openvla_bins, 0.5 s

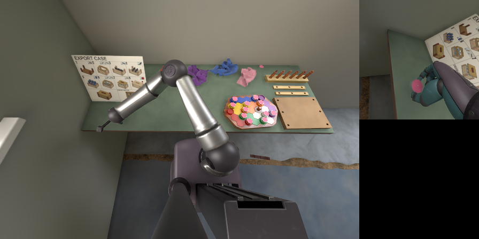R -404 8 795, -1 42 91, -76 -59 27, 20, tips 15 22 125, 15 70 125, 7 44 66, -10 41 59, -22 40 54. Base. Camera 797, 0 -41 -91

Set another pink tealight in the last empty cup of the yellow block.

206 90 104 127 137 147 14 128 128 128 128 128 128 128 128 128 128 128 128 128 128 128 128 128 128
